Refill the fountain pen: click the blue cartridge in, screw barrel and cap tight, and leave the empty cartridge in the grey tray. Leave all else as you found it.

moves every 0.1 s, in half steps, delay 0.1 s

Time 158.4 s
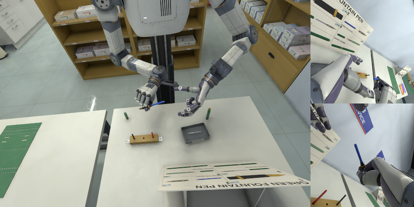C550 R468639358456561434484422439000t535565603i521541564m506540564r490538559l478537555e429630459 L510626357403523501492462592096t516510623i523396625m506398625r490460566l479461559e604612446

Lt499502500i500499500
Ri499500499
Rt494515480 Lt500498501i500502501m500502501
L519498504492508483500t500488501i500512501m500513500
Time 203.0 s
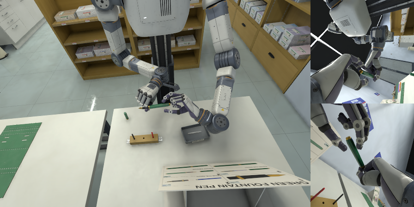C550 R468640358449558436487422439000t535565604i521541564m506540564r490538559l478537555e431630459 L496631356401515503510578438029t515475625i524431626m506431625r490460566l479461560e571617408

L500500502584488500500
Ri500501500 L500500502544494502500
L500500500
Rt495515479
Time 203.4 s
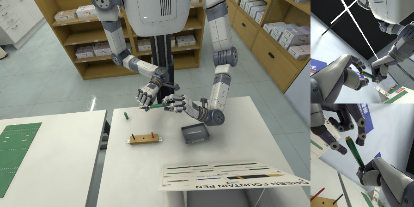C550 R468639358449558436487422439000t535565604i520541563m506540564r490538559l478537555e431630459 L496630356401513504513599492029t515475625i524431626m506431625r490460566l479461560e574621418

hold
hold
hold
L500500502
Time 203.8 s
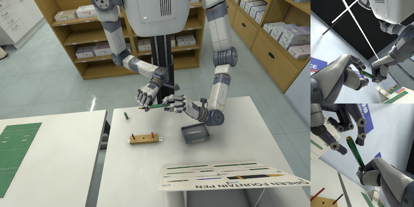C550 R468640358449558436487422439000t535565604i521542563m506540564r490538559l478537555e431630459 L496631356401513504513599492029t515475625i524431626m506431625r490460566l479461560e574622419

Rt494516479 L500500502
hold
Ri499500501
Rt495516479
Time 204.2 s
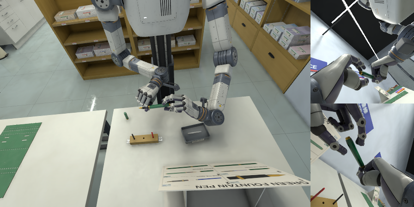C550 R468640358449558436487422439000t535565604i521542563m506540564r490538559l478537555e431630459 L496631357401513504513599492029t515475625i524431626m506431625r490460566l479461560e574622419

hold
hold
Rt495516479 L500502498t500493500i500506500m500505500
L499504496
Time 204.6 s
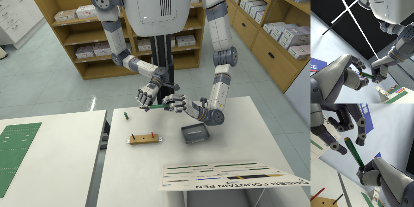C550 R468640358449558436487422439000t534565604i520542563m506540564r490538559l478537555e431630459 L496631357401513504513599492029t515475625i524431626m506431625r490460566l479461560e574622419

Lt500494500i500506500m500505500
Lt500494500i500506500m500505500
Lt499494500i500506500m500505500
Lt499494500i500506500m500505500
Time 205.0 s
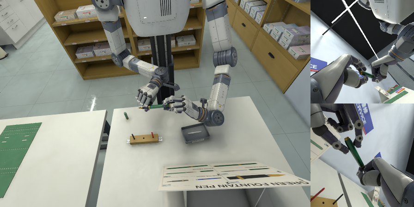C550 R468640358449558436487422439000t534565604i520542563m506540564r490538559l478537555e431630459 L496631356401513504513599492015t516468625i524438626m506438625r490460566l479461560e573622418

Lt500499499i500502499m500505500
L500500500496500499500m500505500
L500502500467502500500t501493498i499504499m500501499
L500500500437506503500t501485496i499507498m500502498r500500498l500500499
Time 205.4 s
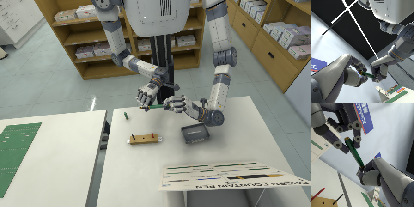C550 R468640358449558436487422439000t534565604i520542563m506540564r490538559l478537555e431630459 L496631356401513504513599491010t515467625i524441626m506443626r490460566l479461560e574621418

Ri500501501 L500500498423508504500t501480494i498510497m500504497r500500497l501500497
L500500498424508502500t501479493i498512496m500507497
L500500500451506502500t500482494i497512496r500500497l501499497
L500500502480504501500t498485495i497512496m500506497r500500497l501500497
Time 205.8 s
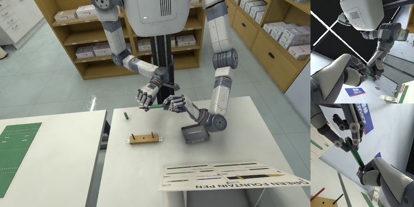C550 R468640358449558436487422439000t535565604i521542563m506540564r490538559l478537555e431630459 L496631356401513501510583444006t517462625i525441626m506443625r490460563l479461557e571618409

Ll500500498
Rt496515480 Lt497483494r500500497l500500498
Lt497482493i497513495m500506497l500500498
Lr500499497l500499498
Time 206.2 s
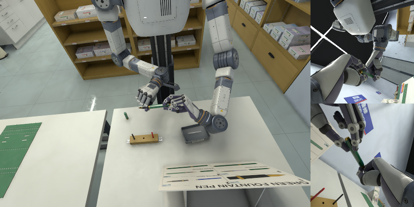C550 R468640358449558436487422439000t535565604i521542563m506540564r490538559l478537555e431630459 L496631356401512502508577437006t517463625i524441626m506443625r490460560l479461554e570617408

Rt495515480i499500501 Ll500499498
L500500498
Lt496482493r500499499l500499499
hold
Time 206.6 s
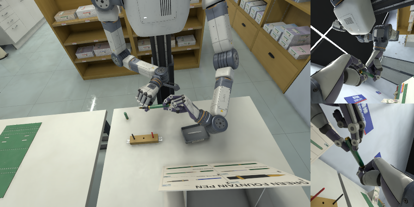C550 R468640358449558436487422439000t535565604i521542563m506540564r490538559l478537555e431630459 L496631356401512502508577437006t517463625i524441626m506443625r490459557l479460552e570617407

hold
L500500500467504500500i498513496r499499499l500499499
L500500500435508502500
Rt495514480i499501502 L500498500420510503500
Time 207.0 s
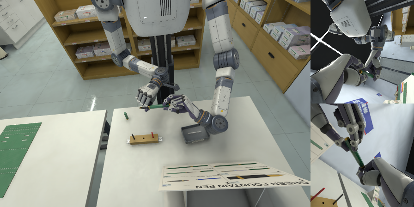C550 R468640358449558436487422439000t535565604i521542563m506540564r490538559l478537555e431630458 L496631356401512502507566426005t517463625i525441626m506443625r490458556l478458551e570616406

L500500500424510502500
L500500500451506500500t495483493r500499500
hold
hold
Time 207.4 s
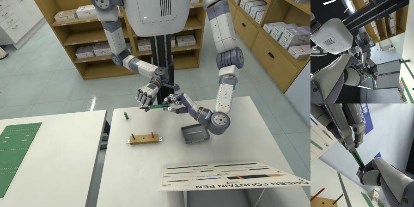C550 R468640358449558436487422439000t535565604i520541563m506540564r490538559l478537555e431630459 L496631356401512502502529404005t517462625i525441627m506444625r490457556l478458551e572613402

Ri500502503 L500500498500500500500
hold
hold
Lt493483493
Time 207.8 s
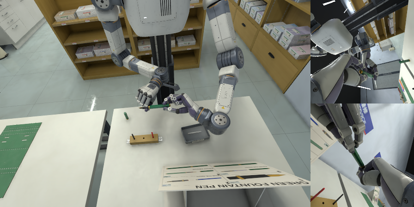C550 R468640358449558436487422439000t535565604i520541562m506540564r490538559l478537555e431630458 L496631356401512502502529404005t517463625i525441627m506444625r490457556l478458551e572613402

Ri501502504 Lt495487496i498510497m500504498
Ri501503504 L500500500498500500500t498496499i499503499m500501499
Rt495513480 Lt500501500i500499500m500499500
L500500500t500503500i500497500m500497500
L502500501t499505499i500495499m500494500
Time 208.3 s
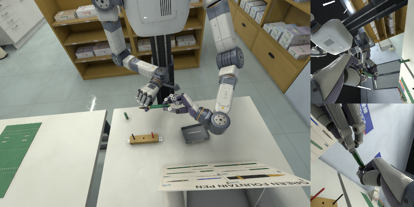C550 R468640358449558436487422439000t535565604i521543564m506540564r490538559l478537555e431630458 L496631356401511502502529404008t518464625i525439627m506443625r490457556l478458551e572613402

L518498500t498514499i500487499m500485500r500502503l501502504
Ri499500503 L537496499t498511500i498490499m500489501r500501503l500501503
Ri499500502 L549494498i498495500m500494501r500502507l501502506
L553494499t499501500i499501500r500500504l500501503
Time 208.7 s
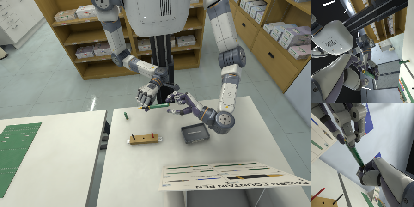C550 R468640358449558436487422439000t535565604i521544566m506540564r490538559l478537555e431630459 L501630356401512502502529404032t516476625i524428626m506430625r490458559l478459554e575612402

Ri499500501 L563494497r500500504l500500503e544484502
Ri499499500 L565494498r500500502l500500502e549476498
Ri499498499 L545494497r500500502
L518498500
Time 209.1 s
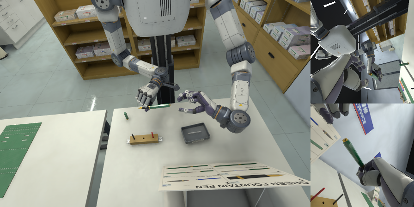C550 R468640358449558436487422439000t535564604i521544567m506540564r490538559l478537555e431630459 L514629355401512502502529404032t515476624i524429626m506430626r490459564l478460558e583609403

Ri499499498 L500500500r500501501l501500501
Rt495515480i499499498 Lr500501501
hold
Ri499498498 Lr500500501l500500501
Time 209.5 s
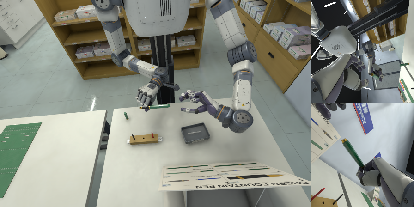C550 R468640358449558436487422439000t534564604i521543566m506540564r490538559l478537555e431630459 L514629355401511502502529404031t515476624i524429626m506430626r490460565l479461559e585608403

Ri499498497
hold
Ri499498496
Rt496516479
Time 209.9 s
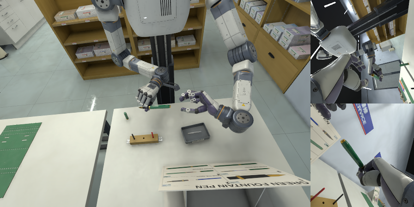C550 R468640358449558436487422439000t534564604i521542564m506540564r490538559l478537555e431630459 L514629355401511502502529404031t515476624i524429626m506430626r490460566l478461560e585608403

hold
Rt496517479
hold
Ri499500499
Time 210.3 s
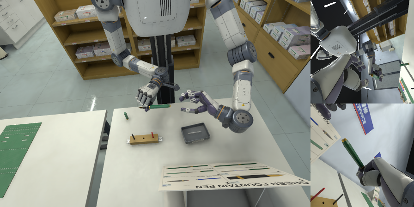C550 R468640358449558436487422439000t535564604i520541562m506540564r490538559l478537555e431630459 L514629355401511502502529404031t515476624i524429626m506430626r490460566l478461560e585608403

Lt501500500
Lt518491500i501487500m500494502r500500501
Ri499501500 Lt541474491i502463495m500470504r500499520l501503506
Lt549455476i503439480m500447497r496469550l496491532
Lt533442461i502445474m498436483r493417543l487454543
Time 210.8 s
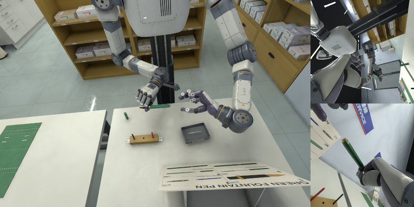C550 R468640358449558436487422439000t535564604i520541562m506540564r490538559l478537555e431630459 L514629355401511502502529404035t535467624i525414626m506420629r490461571l479462561e585608403

Lt502444457i500470481m498449474r493400508l477422520
Lt487463471i499490491r497433485l484429493
Ri500500501 Lt487484488i500497497m499490491l492466487
Lt496499501i499518511m500508507r501500500l501492495
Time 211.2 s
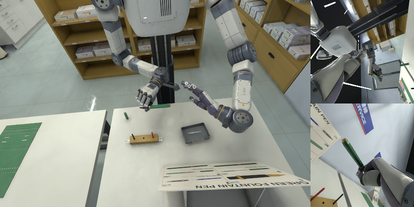C550 R468640358449558436487422439000t535564604i520542562m506540564r490538559l478537555e431630459 L514629355401511502502529404030t563402577i526361602m505352607r483364606l459391596e585608403

Lt500512512i497568515m500555523r502532517l503511508
Lt494523521i494594482m501599499r505583506l510549513
Rt495516479 Lt481531522i495572450m501593454r507595462l517576485
Ri500500501 Lt479522514i497529450m500552441r505561442l515563459
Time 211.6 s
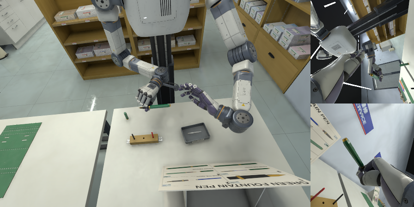C550 R468640358449558436487422439000t535564604i521542563m506540564r490538559l478537555e431630459 L514629355401511502502529404000t557409588i523429614m505408626r485401621l463401601e585608403

Lt484512506r502518455l512528456
Ri500500502 Lt494506501i500499493l504504478
Lt498505501m500500494r500500494l501500494
Lt499504502r500499495l500499495
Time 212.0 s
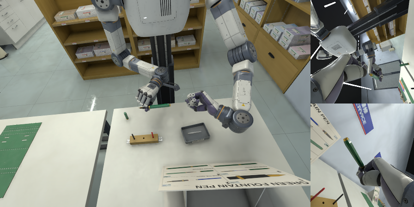C550 R468640358449558436487422439000t535565604i521542563m506540564r490538559l478537555e431630459 L514629355401511502502529404000t536431601i520458564m505460568r490463563l478463560e584608403

Ri499501501 Lt499502501r500499497
Lt501509510r500500499
Lt502525516
Rt494516479
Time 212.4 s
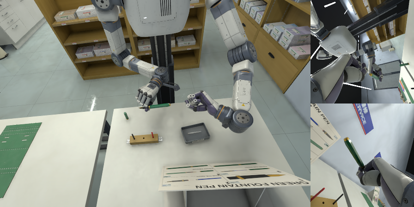C550 R468640358449558436487422439000t535565604i521542563m506540564r490538559l478537555e431630459 L514629355401511502502529404000t535436605i520458564m505460564r490462559l478463555e584608403

Lt501518509
Ri499500502
hold
hold
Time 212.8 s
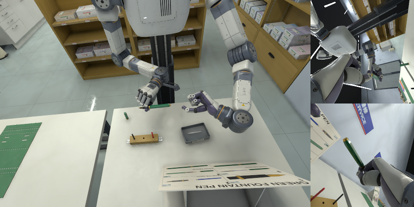C550 R468640358449558436487422439000t535565604i521542563m506540564r490538559l478537555e431630459 L514629355401511502502529404000t537461620i520458564m505460564r490462559l478463555e585608403

Ri499500501
hold
hold
R500500498488500501500 L488510501501520479500e489476464
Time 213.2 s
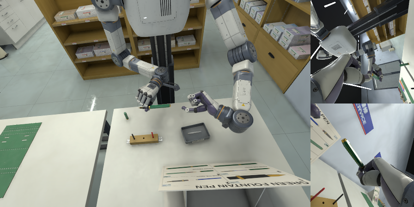C550 R468640358449558436487422439000t535565604i520542564m506540564r490538559l478537555e431630459 L514629355401511502502529404000t537462620i520458564m505460564r490462559l478463555e585608403

R501502498473500500500 L475520500502538458500e477448423
R499504494467500502500t495516478 L468516495501540446500e476428411
R498504492469502501500 L470512497500534440500e475430424
R499502494469502501500 L471506499495528435500
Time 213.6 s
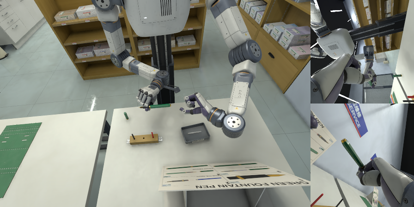C550 R468639357449547428488413452000t535564604i520542564m506540564r490538559l478537555e430630456 L510633356409534522489531405000t537462620i520458564m505460564r490462559l478463555e581599391

R501502498469500499500 L468502504490522434500e467448448
R501502498469500499500i499500500 L456500505487514439500e464448453
R499502496469500501500i499500500 L450502504487508448500e459456458
R499502496482500500500i500500499 L463502501492504467500e470476477
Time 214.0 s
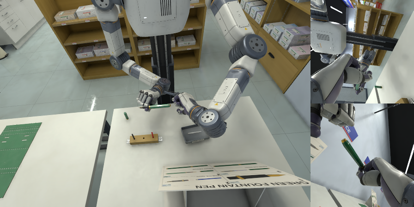C550 R468639356448530420488405473000t535564604i520542564m506540564r490538559l478537555e430631451 L504635357438572531488531406000t537462620i520458564m505460564r490462559l478463555e574588379

R499500496494500499500
hold
Ri500499500
hold
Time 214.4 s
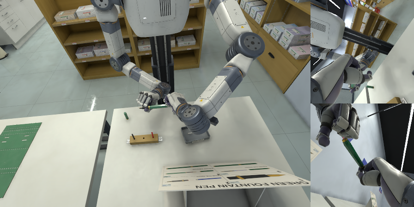C550 R468639355448522417488403481000t535565604i521542563m506540564r490538559l478537555e431631448 L500636356450581530491529405000t537462620i520458564m505460564r490462559l478463555e570585376

L498500500
Rt495516478i499500500 L496500501
L497500503
hold
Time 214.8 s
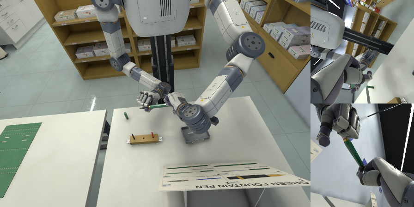C550 R468639355448522418488403481000t535565604i521542564m506540564r490538559l478537555e431631448 L500636357450581530491529405000t537462620i520458564m505460564r490462559l478463555e570585376

hold
Rt495516477
L500500498
hold
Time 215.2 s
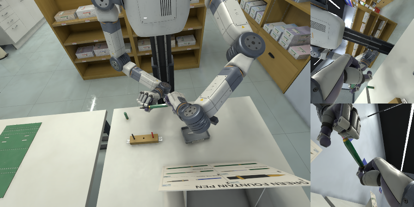C550 R468639356448522418488403481000t535565604i521542564m506540564r490538559l478537555e431631448 L500636357450581530491529405000t537462620i520458564m505460564r490462559l478463555e570585376

L492498502500498498500
Ri499500499 L481494507501492496500
L473494507501492496500
L468498504500496498500
